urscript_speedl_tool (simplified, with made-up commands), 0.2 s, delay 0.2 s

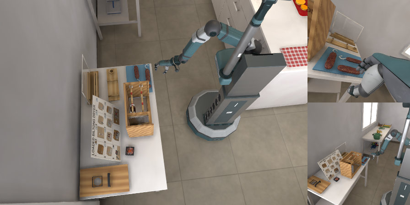R 70 1550 950, -28 94 -17, -92 -21 34, 51, tips 15 13 124, 21 80 126, 4 80 125. Base. Camera 2426, 1 92 40, 100 -1 0

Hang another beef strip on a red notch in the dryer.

speedl(in_tool([0.023, 0.104, 0.024, 0.27, -0.29, -0.37]), a=5)
rq_move(120)
set_thumb([0.000, 0.000, 0.000])
set_index([0.000, 0.000, 0.000])
set_middle([0.000, 0.000, 0.000])
set_base([0.000, 0.000, 0.00])
